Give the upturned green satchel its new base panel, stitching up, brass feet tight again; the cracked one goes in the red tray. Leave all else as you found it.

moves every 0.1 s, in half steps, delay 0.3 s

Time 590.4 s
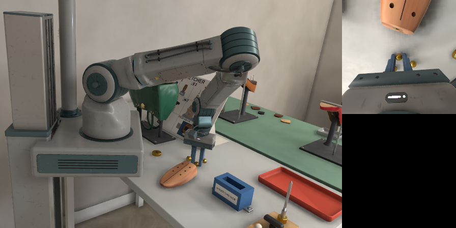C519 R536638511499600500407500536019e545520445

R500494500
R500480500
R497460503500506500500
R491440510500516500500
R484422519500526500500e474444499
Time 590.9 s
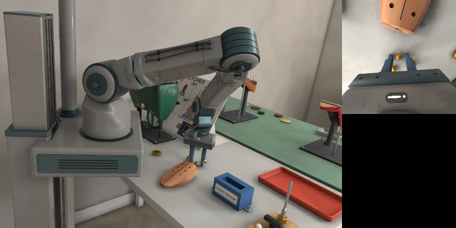C519 R536638511499600500407499536033e544520445

R474406532500536500500e468434506
R466396541500544500500e461426515
R460394547500548500500e457424523
R457396551500552500500e454426526
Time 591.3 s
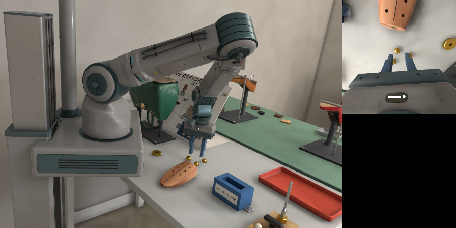C519 R534628512500600500410500543033e540510445

R456398553500554500500e452428531
R454400558501556502500e449432535
R451402562501558502500e447436540
R448406565503558501500e444440543
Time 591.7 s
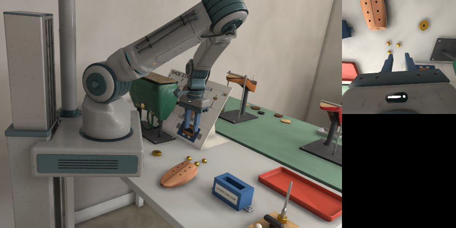C519 R526603522500600500431500573033e531494449

R445412568502560499500e441444548
R442416572500560500500e439450553
R439420575501560502500e439456558
R438426577501558502500e439462560
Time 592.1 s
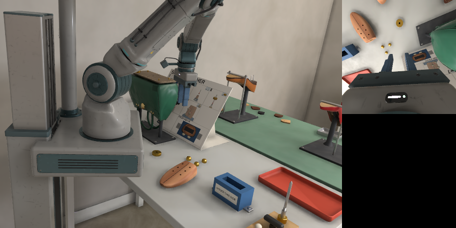C519 R516582534500600500467500594033e519480458

R435434581500558500500e443468565
R432444586502558499500e447478569
R429452589503556501500e458486574
R425462591501554502500e468498579
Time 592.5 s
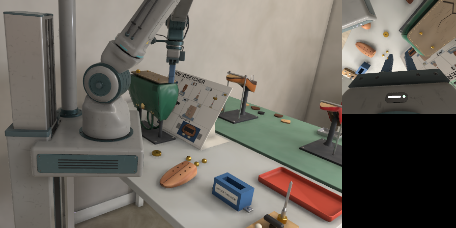C519 R503565550500600500511500599033e506470470

R424474593502554499500e477508586
R422488594502552499500e483518590
R422502594503548501500e485528596
R428520587503542501500e484534594
